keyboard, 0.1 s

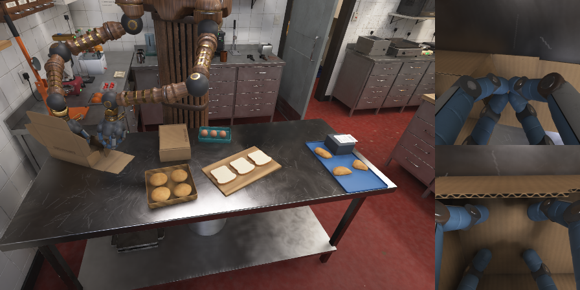R -764 822 1048, 1 100 0, 45 0 -89, 74, tips 0 -46 179, 48 -1 179, -1 47 179, -47 0 179. L -543 780 1026, -21 98 4, 87 17 46, 5, tips 0 14 178, 11 1 178, 0 -11 177, -12 2 178. Base. Camera 1723, 2 59 81, 100 -4 0

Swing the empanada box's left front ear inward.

R> z4 ring -2 0 0 L> a15 s1 i1 l1 x5
